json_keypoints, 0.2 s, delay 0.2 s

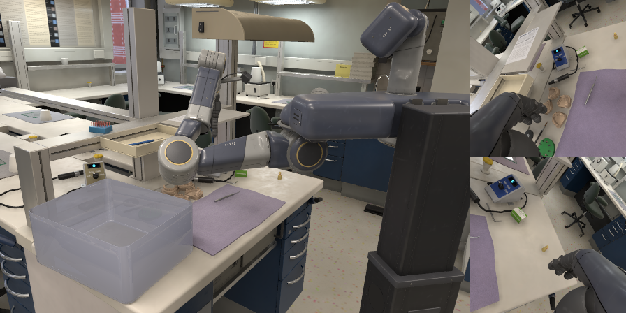R 540 40 252, 0 0 -100, 100 0 0, 96, tips 15 -12 123, 21 106 124, 4 106 125, -13 107 122, -28 104 102. L 377 397 379, 0 0 -100, -100 0 0, 96, tips 15 12 123, 21 -106 124, 4 -98 125, -12 -103 122, -28 -104 102. Camera -704 531 650, 93 -18 -31, -18 -98 3
{"right": {"points": [540.7, 40.6, 371.6, 482.4, 40.4, 251.8, 598.4, 40.5, 251.5], "thumb": [14.9, -12.0, 123.1], "index": [21.1, 105.6, 124.2], "middle": [3.9, 106.3, 125.3], "ring": [-12.6, 106.7, 121.6], "little": [-28.2, 104.3, 102.2]}, "left": {"points": [376.8, 397.8, 499.2, 318.5, 397.4, 379.4, 434.5, 397.5, 379.1], "thumb": [15.0, 12.0, 123.1], "index": [20.5, -105.7, 124.2], "middle": [4.0, -97.9, 125.4], "ring": [-12.5, -103.3, 122.2], "little": [-28.1, -103.9, 102.5]}}

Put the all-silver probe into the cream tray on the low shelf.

{"right": {"points": [540.6, 40.5, 371.4, 482.4, 40.4, 251.5, 598.4, 40.5, 251.3]}, "left": {"points": [376.6, 397.6, 499.0, 330.7, 397.4, 379.1, 422.2, 397.4, 378.9], "index": [15.4, -105.7, 124.2], "middle": [6.4, -43.7, 74.3], "ring": [-9.6, -40.0, 66.6], "little": [-21.0, -38.5, 61.9]}}
